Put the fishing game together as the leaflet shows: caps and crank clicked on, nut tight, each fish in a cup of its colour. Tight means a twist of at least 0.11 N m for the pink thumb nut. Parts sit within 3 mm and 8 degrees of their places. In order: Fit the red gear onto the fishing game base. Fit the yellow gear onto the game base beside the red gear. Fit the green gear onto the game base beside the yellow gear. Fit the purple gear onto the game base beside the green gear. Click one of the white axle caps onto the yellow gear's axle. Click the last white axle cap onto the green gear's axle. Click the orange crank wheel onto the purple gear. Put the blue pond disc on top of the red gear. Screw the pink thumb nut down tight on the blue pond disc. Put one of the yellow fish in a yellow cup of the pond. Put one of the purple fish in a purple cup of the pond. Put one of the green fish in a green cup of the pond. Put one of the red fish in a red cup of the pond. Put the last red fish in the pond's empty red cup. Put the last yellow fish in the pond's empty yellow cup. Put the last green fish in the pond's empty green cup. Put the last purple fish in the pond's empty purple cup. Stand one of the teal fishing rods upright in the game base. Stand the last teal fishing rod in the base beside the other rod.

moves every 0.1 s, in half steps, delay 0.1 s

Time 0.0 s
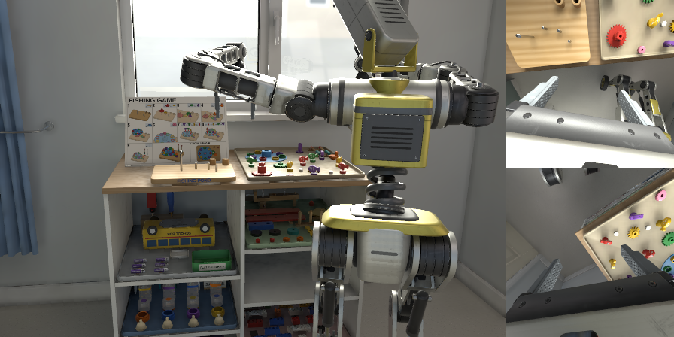C514 R597561650500600500402500519110e655517608 L486552632500600500598500481110e461510565

hold
R500494500 L500494500
R500480500e500482500 L500480500e500482500
R500464500e500464500 L500464500e500464500
R500454500e500454500 L500454500e500456500
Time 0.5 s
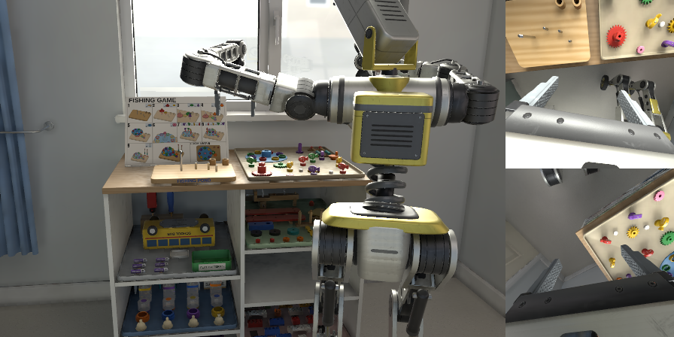C514 R597557650500600500402500519110e655515608 L485549632500600500598500481110e461509565

R500452500e500454500 L500452500e501458503
R500454500e500456500 L500454500e500458500
R500464500e500462500 L500464500e500458500
R500480500e502474501 L500480500e499468497
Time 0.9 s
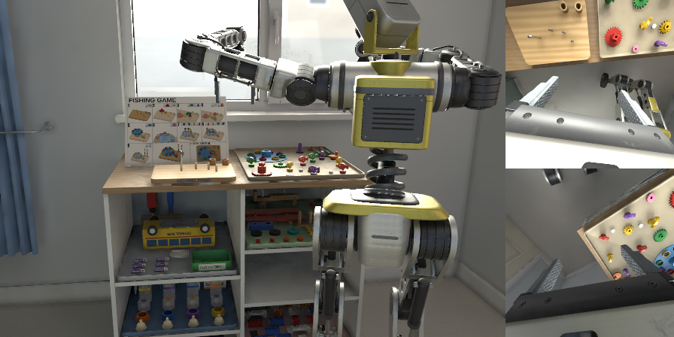C514 R598547650500600500402500519110e655505608 L485538632500600500598500481110e461499566

hold
hold
hold
hold
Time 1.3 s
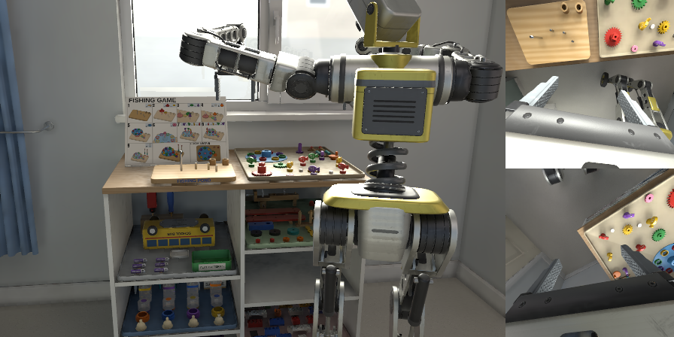C514 R598546650500600500402500519110e655502608 L485537632500600500598500481110e461495565

hold
B500500502
B500500508
B500500516
L500500500 B499500524
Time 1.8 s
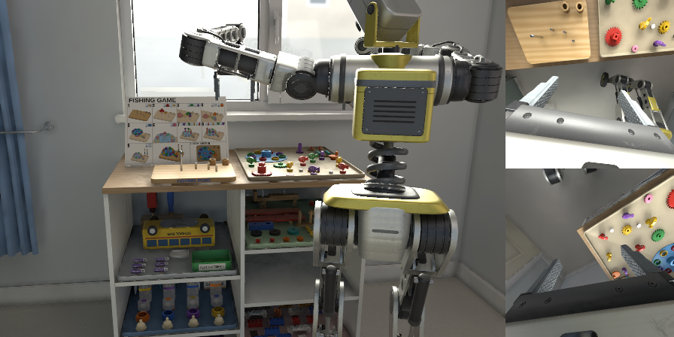C514 R596546650500600500402500518110e655502609 L485537631500600500598500482110e461495564

R498500499 B499500531
L498500499 B499500538
L498500499 B499500545
B499500551
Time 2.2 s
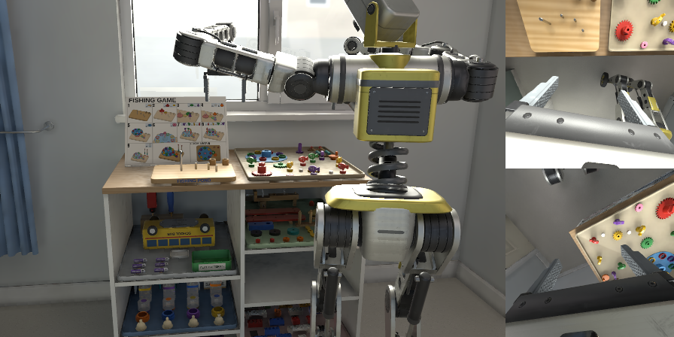C514 R586546650500600500400500509110e647502615 L476537621500600500600500491110e459495552

B498500557
R497500501 L499500497 B498500563
L499500497 B498500568
B499500572
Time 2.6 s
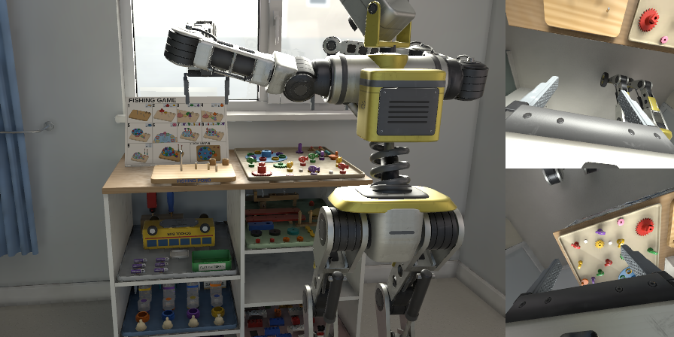C514 R565546648500600500400500492110e632502623 L462537600500600500600500508110e458495529

B498500575
B498500578
B498499581
B498499582
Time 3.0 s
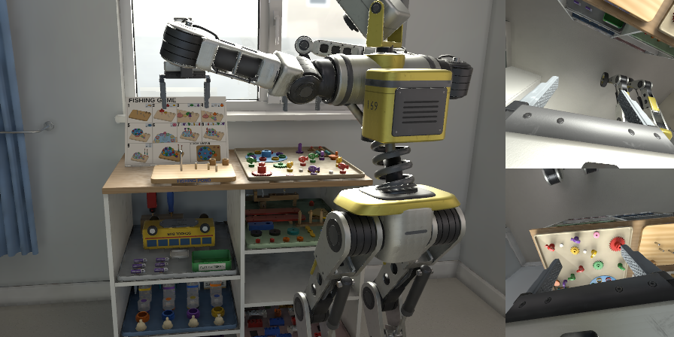C514 R539546640500600500405500469110e610502631 L451537569500600500595500531110e462495499

B498500582
B498500582
B498500581
B498500580
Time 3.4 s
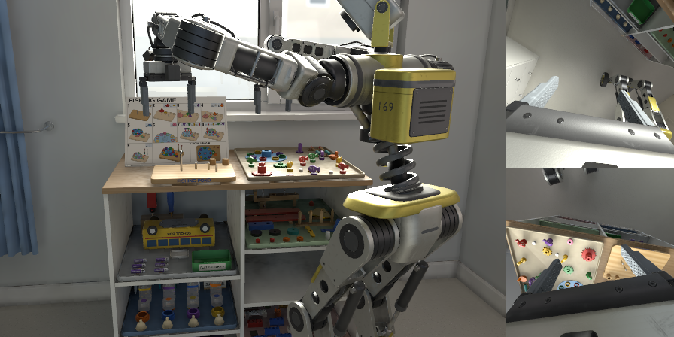C514 R514546624500600500416500446110e585502633 L446537534500600500584500554110e475495469

B498500577
B498500574
B498500570
B498500566
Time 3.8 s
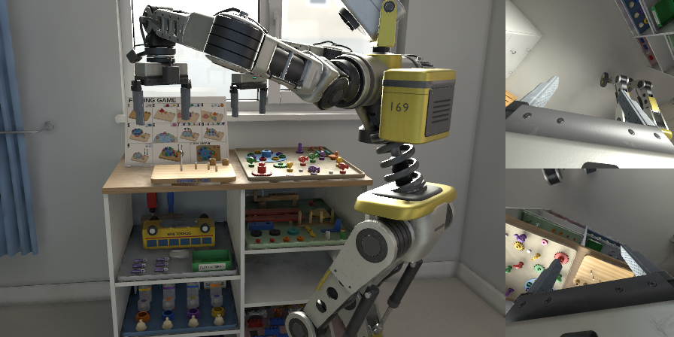C514 R495546604500600500431500428110e562502630 L450537500500600500569500572110e493495443

B499500560
B499500555
B499500549
R502500501 B499500542
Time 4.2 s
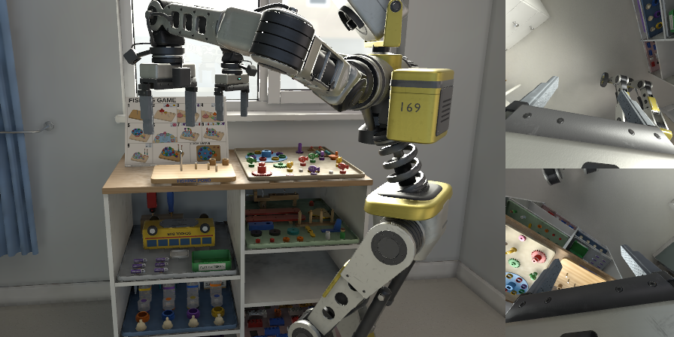C514 R484546585500600500445500416110e544502623 L459537474500600500554500584110e512495427

B499500535
R501500503 L499500502 B499500528
L499500502 B499500520
B500500513
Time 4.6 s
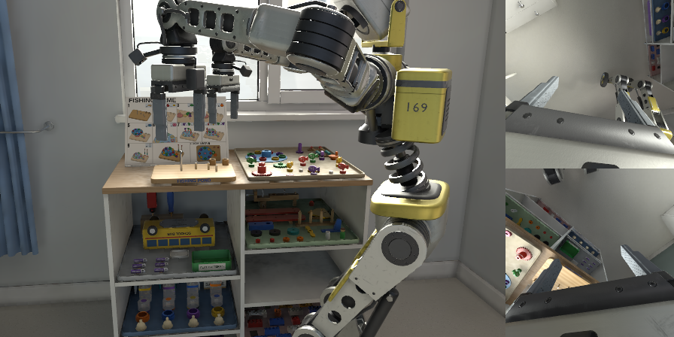C514 R479546573500600500455500411110e534502617 L466537460500600500545500589110e524495419

L499500502
R499500502 B509500502
B523500504
B538500507
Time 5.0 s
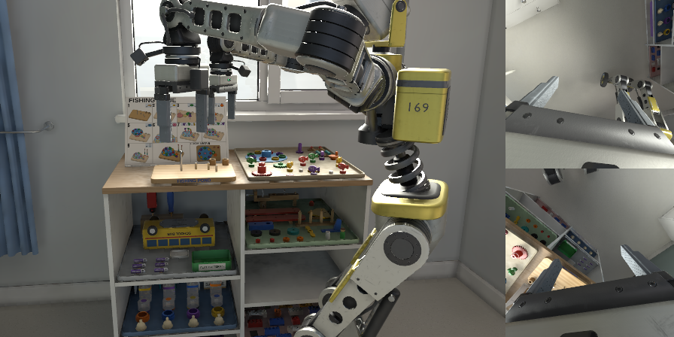C514 R477545571500600500457500410110e531502617 L467537458500600500542500591110e526495418

B548500510
B554500511
B554501511
B549501509
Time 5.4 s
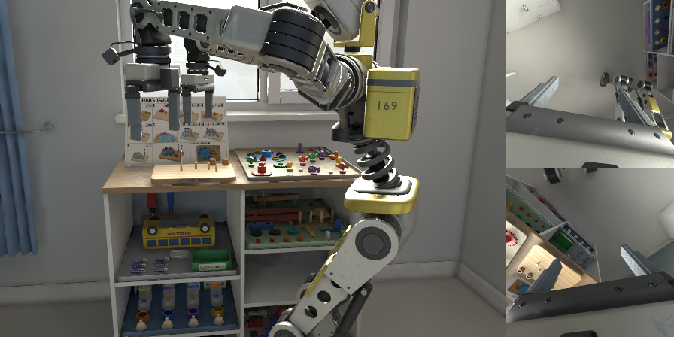C514 R458546576500600500460500408110e511502623 L451537463500600500540500592110e511495425

B538500507
L503498499 B524500505
hold
hold
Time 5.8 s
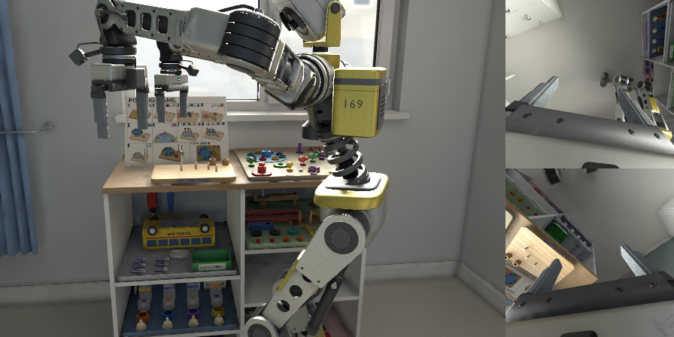C514 R440546581500600500462500408110e493502629 L436537467500600500538500593110e497495430

hold
hold
hold
hold
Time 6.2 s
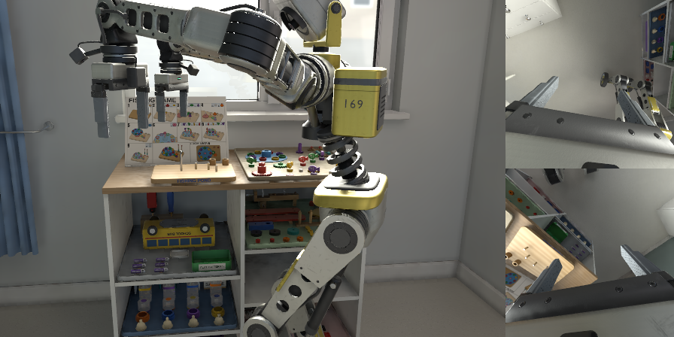C514 R441546580500600500462500407110e493502629 L437537467500600500538500593110e498495430

hold
hold
R497502501
R493502503500498504500
R490504505499496509500
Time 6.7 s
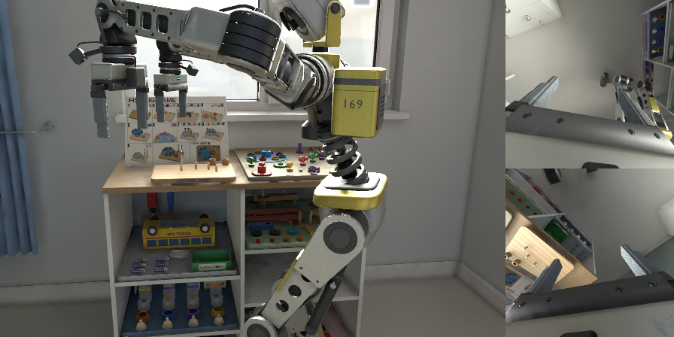C514 R441546580499600500462500407110e493502629 L437537467500600500538500593110e498495430

R483506508499496513500
R477508509497494517500
R472508511496492521500e511498524
R468508513497488524500e515498528
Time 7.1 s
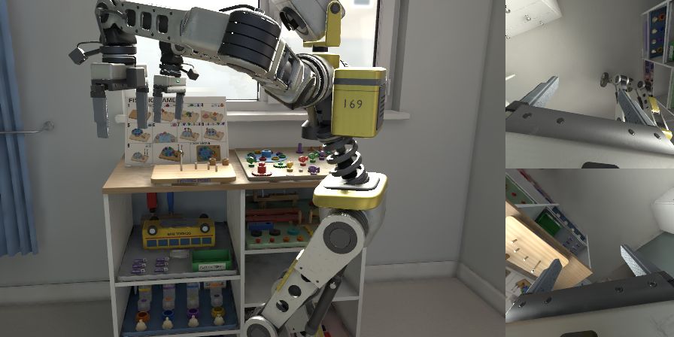C514 R436547582489599498466494406110e494503632 L437537467500600500538500593110e497495430

R466506516498486529500e514502530
R463506517499484532500e518506535
R462502516498480534500e521506537
R460498515497478538500e523506538
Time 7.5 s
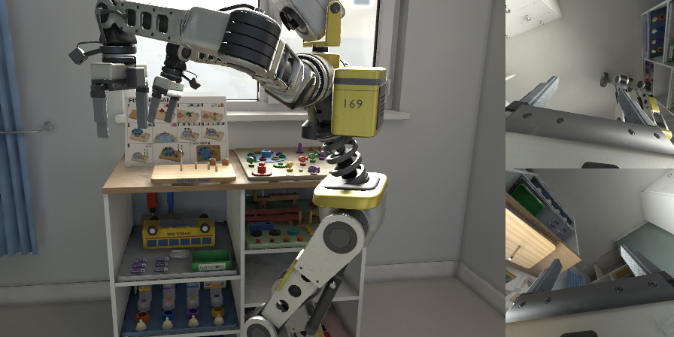C514 R429549586467594494480486403110e498503638 L437537467500600500538500593110e498495430

R463492514499476542500e527504540
R466484512502472546500e530506543
R469474509503470552500e533504542
R471464505505468555500e534504540
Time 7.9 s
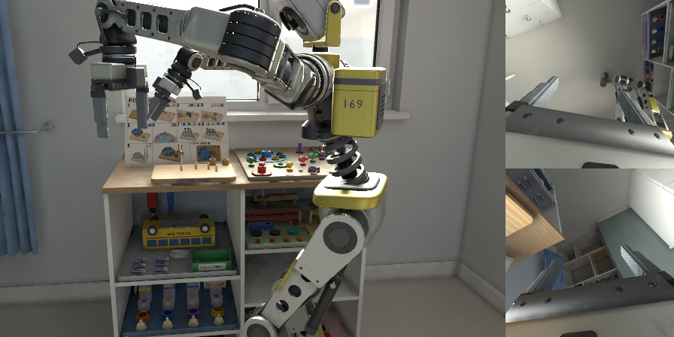C514 R421546588440579484505484401110e503504647 L437537467500600500538500593110e497495430

R478454501509464557500e537502540
R487446494510462559500e538502538
R497438486512460560500e535496531
R508438479515458559500e532494527
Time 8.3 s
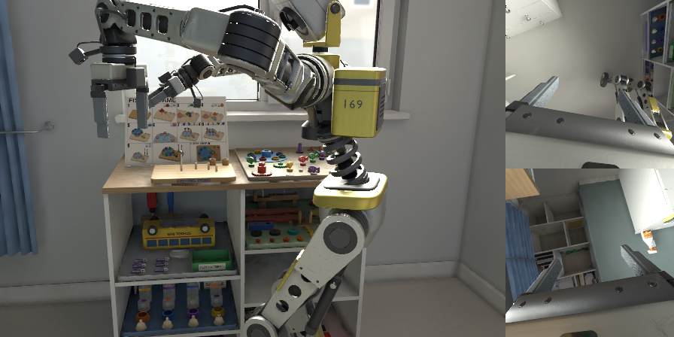C514 R416536588418548469536500407110e511505656 L437537467500600500538500593110e497495430

R522444476518456554500e532494525
R535454470521456549500e528494520
R547468466524454544500e528498520
R559484466528452539500e525494516
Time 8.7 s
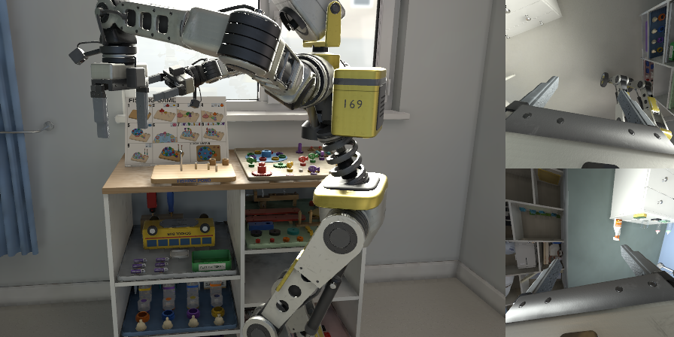C514 R423524582419522446559532425110e518503661 L437537467500600500538500593110e497495430

R569502470531450534500
R579522472535448527500
R584542480538448522500e525494513
R588556492541450517500e525500513
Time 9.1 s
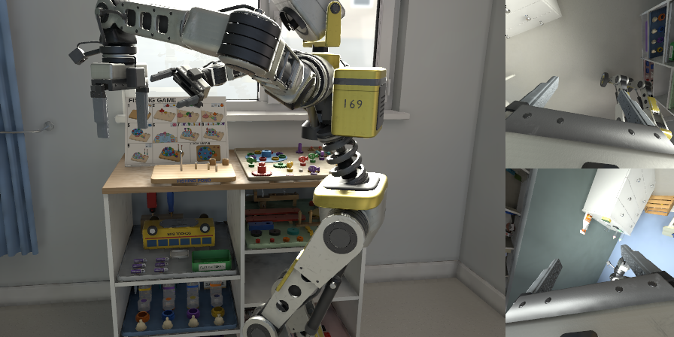C514 R439526576440521423569561462110e524501665 L437537467500600500538500593110e497495430

R588572506545452512500e526500514
R589580520548454507500e524494510
R585586534550458503500e526496512
R578586549551462501500e526500512
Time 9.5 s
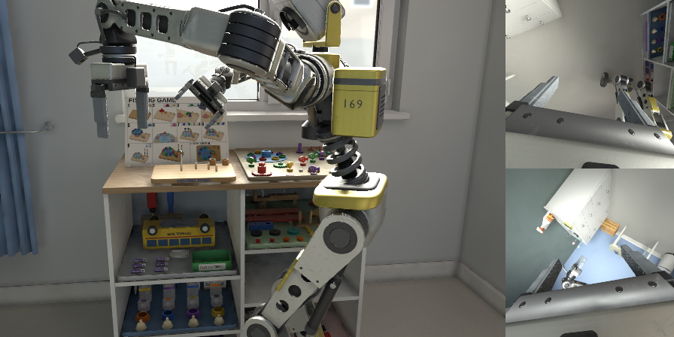C514 R458543578466546418569572512110e530501668 L437537467500600500538500593110e497495430

R570586561553466498500e522498509
R564582571553470495500e521496508
R556574580551474494500e521498508
R550564586550478496500e520496506
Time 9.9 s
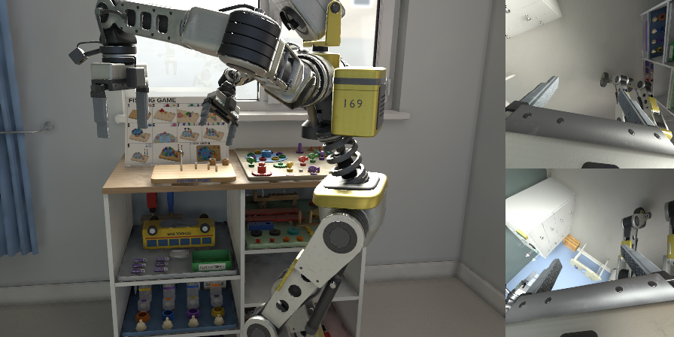C514 R473561592486575436561558554110e535501670 L437537467500600500538500593110e497495430

R543556586548482495500e518494505
R537546585545486496500e515494502
R530536583543488496500e516500505
R526528578538492496500e514500504
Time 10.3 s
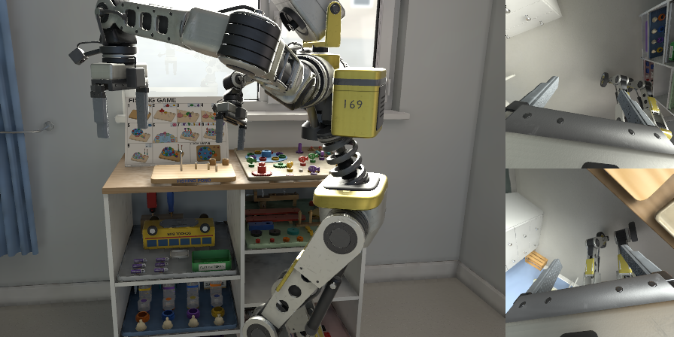C514 R483573611495593465554532578110e540500672 L437537467500600500538500593110e497495430

R520520569534494495500e511496502
R515514562531494496500e508502503
R514510553527496498500e510502504
R513508544522498499500
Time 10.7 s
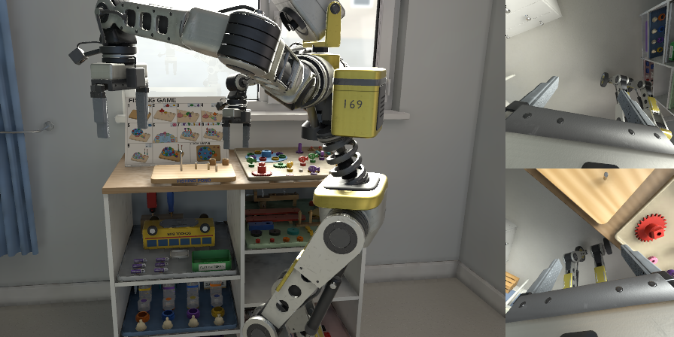C514 R487577626499599489551510586110e543500673 L437537467500600500538500593110e497495430

R508504533515498498500
R505502522510500499500
R503502514507500500500
hold
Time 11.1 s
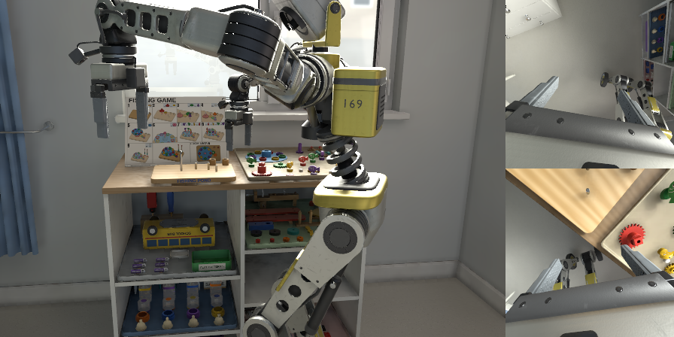C514 R489578633500600499550501587110e545500673 L437537467500600500538500593110e497495430

hold
hold
R508502510500506500500
R521506523500514500460
R542516543500526500460e566528516
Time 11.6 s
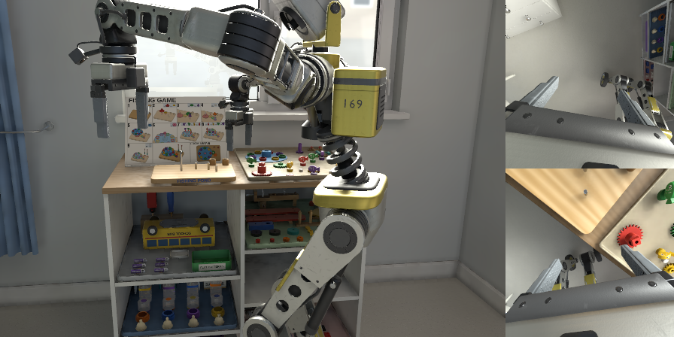C514 R489578634500600500551500586110e546500673 L437537467500600500538500593110e497495430

R556524561498536499460e589544516
R566534572498540499476e602548510
R566540572500540500500e599544501
R554546557500534500500e574534495
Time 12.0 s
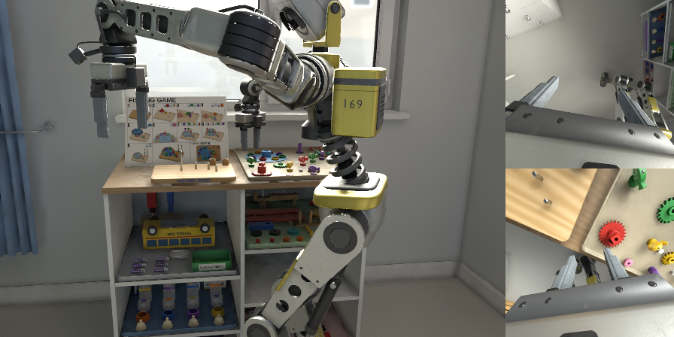C514 R501583647500600499571500571050e563508676 L437537467500600500538500593110e497495430

R537546540501524498500
R518538521503512499500
R506526506
R502512501500500500500
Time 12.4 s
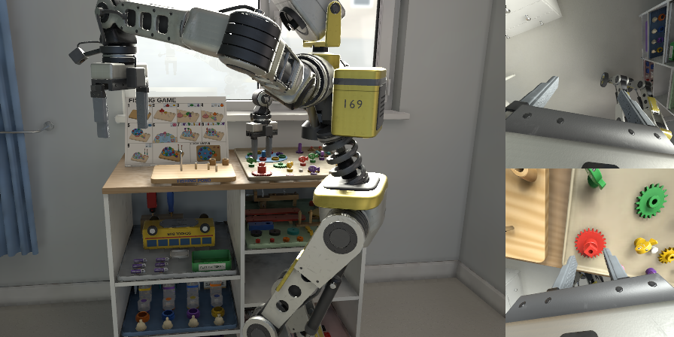C514 R509593656500600500583500556050e574513675 L437537467500600500538500593110e497495430

hold
hold
R500510500
R500522500
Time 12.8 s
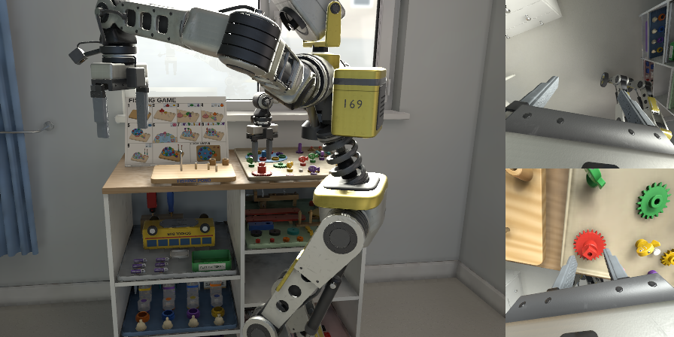C514 R509594656500600500583500556050e574514675 L437537467500600500538500593110e497495430

R500534500
R500540500
R498534499
R500520500
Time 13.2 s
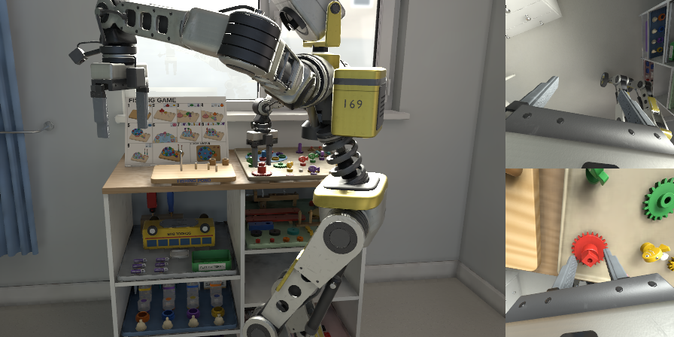C514 R509601656500600500583500556050e571515676 L437537467500600500538500593110e497495430

R500510500
hold
hold
R500498500500500500460
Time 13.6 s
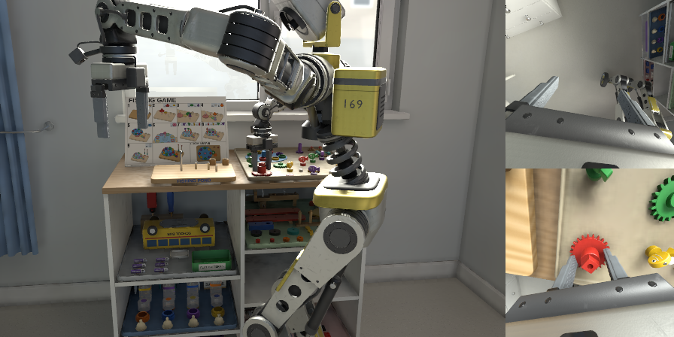C514 R509604656500600500583500556050e570515676 L437537467500600500538500593110e497495430

R500498500500500500460
R500500500500500500460
R500500500500500500490
R500500500500500500490
R500500500500500500490
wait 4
R500488500
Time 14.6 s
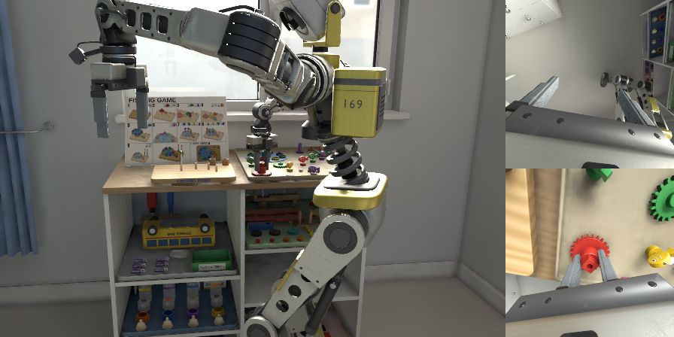C514 R509604656500600500583500556030e570515676 L437537467500600500538500593110e497495430

R497472501
R479450499500496500500
R456436498500492500500
R428436497500488500500
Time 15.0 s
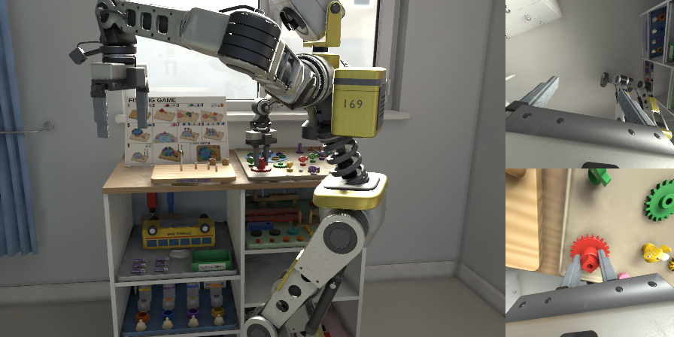C514 R507598656500600500582500557030e571514676 L437537467500600500538500593110e497495430

R405444497500484500500
R390452494500482500500
R383458495500480500500
R377462496502480501500
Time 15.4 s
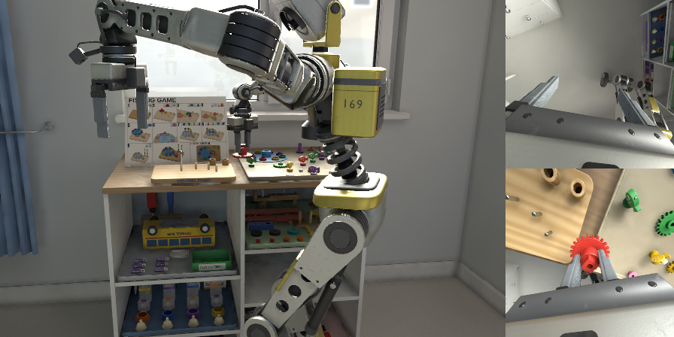C514 R488585655500600499575500566030e554509676 L437537467500600500538500593110e497495430

R376466495502478501500
R376470495500478500500
R377474496499480502500
R386482497501482503500
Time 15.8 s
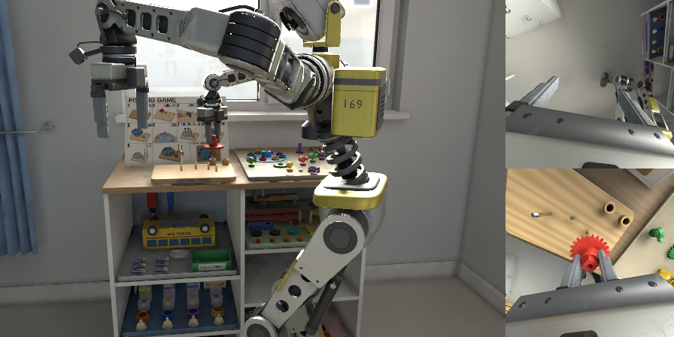C514 R461577654501600500563500577030e529507668 L437537467500600500538500593110e497495430

R398490497502482501500
R418508498502486501500
R442522499502490501500
R470526502
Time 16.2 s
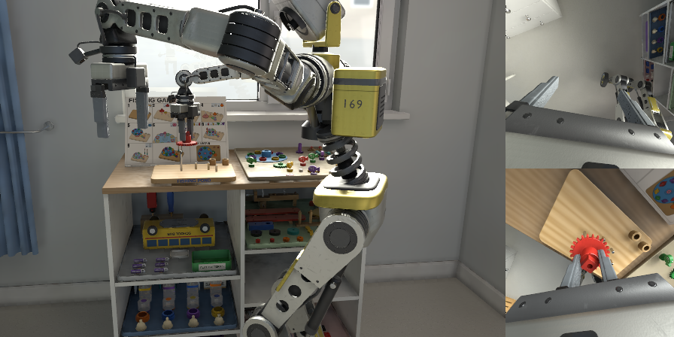C514 R439575652501600499553500585030e509510655 L437537467500600500538500593110e497495430

R491522504
R500514504
hold
hold
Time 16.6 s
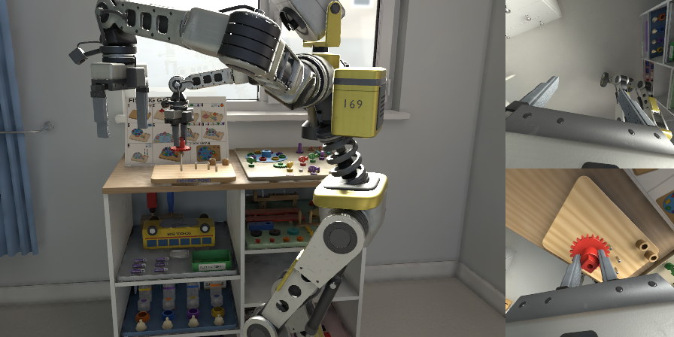C514 R435580653500600500551500586030e505513651 L437537467500600500538500593110e497495430

hold
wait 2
R500500500499498502500
hold
R500504500
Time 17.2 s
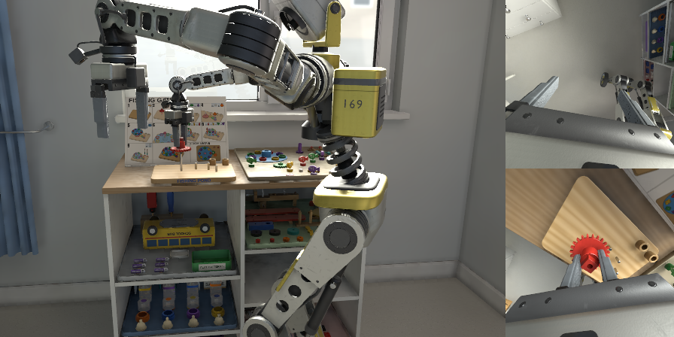C514 R435580653500600500551500586030e506513651 L437537467500600500538500593110e497495430

R500510500
R500514500
R500516500
R500512500
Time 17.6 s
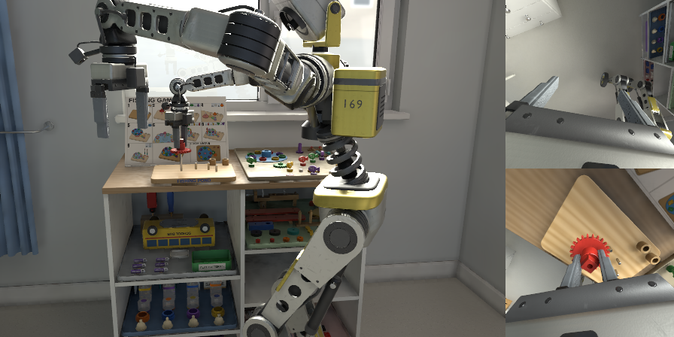C514 R435582653500600499550501586030e506514651 L437537467500600500538500593110e497495430

R500508500
hold
hold
hold
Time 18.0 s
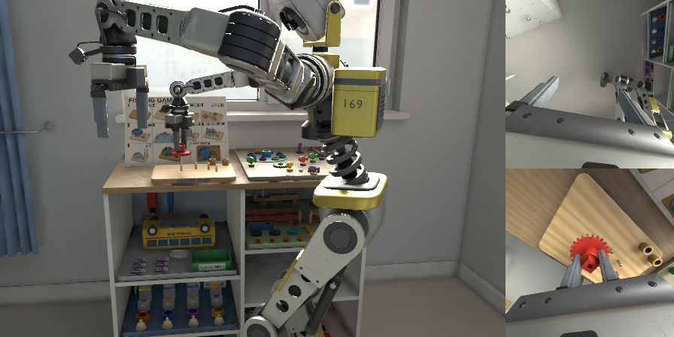C514 R435584653500600500550501586030e506515651 L437537467500600500538500593110e497495430

R500510500
R500522500
R500538500
R500550500
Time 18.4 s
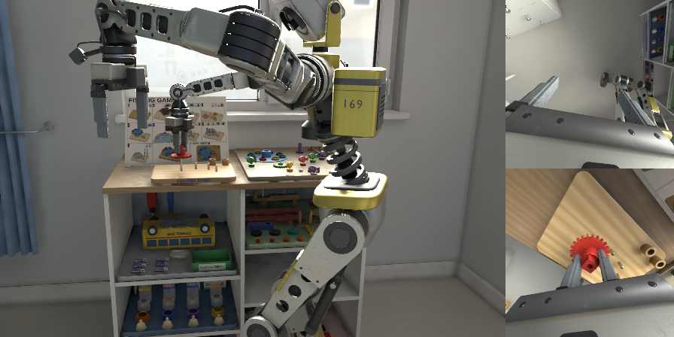C514 R435587653500600499550501586030e505517651 L437537467500600500538500593110e497495430

R500554500
R500546500
R500532500
R500520500
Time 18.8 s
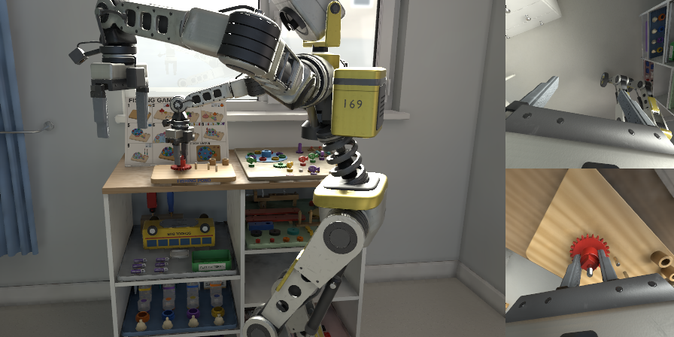C514 R435598653500600499550501586030e504523648 L437537467500600500538500593110e497495430

R500510500
hold
hold
R500502500500500500520
hold
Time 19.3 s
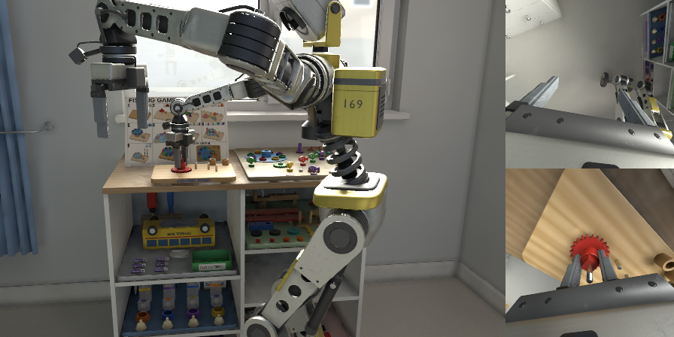C514 R435600653500600500550500586030e504524647 L437537467500600500538500593110e497495430

hold
hold
R500492500
R500482500
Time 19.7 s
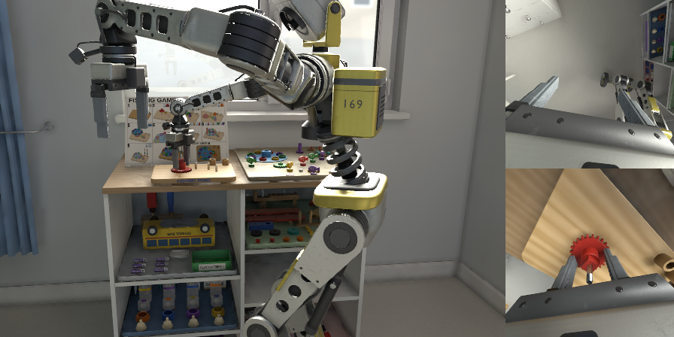C514 R435600653500600500550500586050e504525647 L437537467500600500538500593110e497495430

R500460500
R500436500
R515424502500502500500
R537424505500506500500
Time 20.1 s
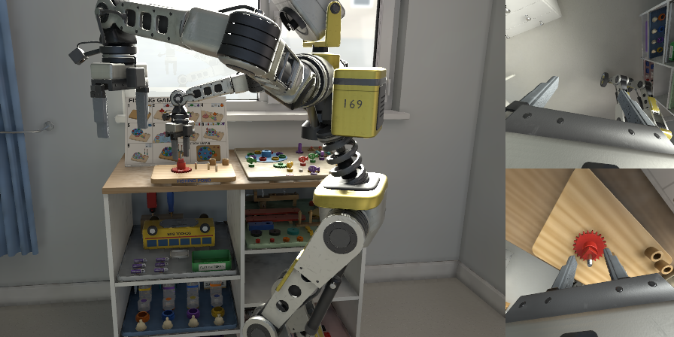C514 R435589653499600500550500586050e505520650 L437537467500600500538500593110e497495430

R565436510500510500500e566448560
R590458512498514499500e580456565
R607478511498518499483
R613492512498520499500
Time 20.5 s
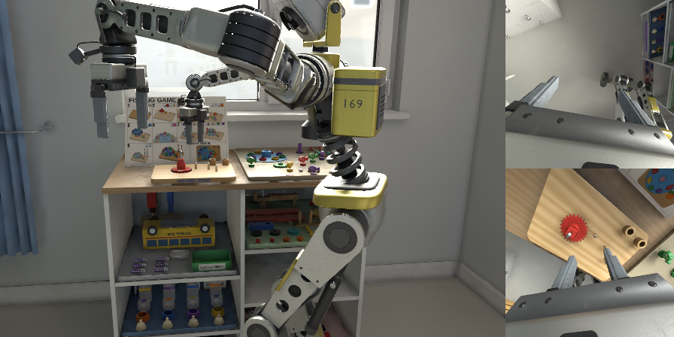C514 R451578655499600500558501582045e518509662 L437537467500600500538500593110e497495430

R617502513499520497500
R620508512499520497500
R622512513498520499500
R624516514498520499500
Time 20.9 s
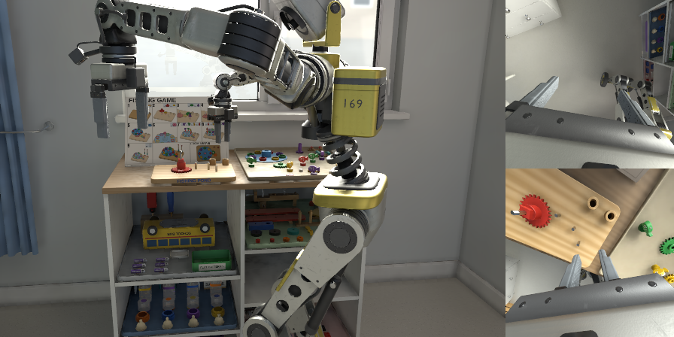C514 R476578658499600500569501572033e542507673 L437537467500600500538500593110e497495430

R626520513499520497500
R626522513499520497500
R626522513501520498500
R626524513501522498500
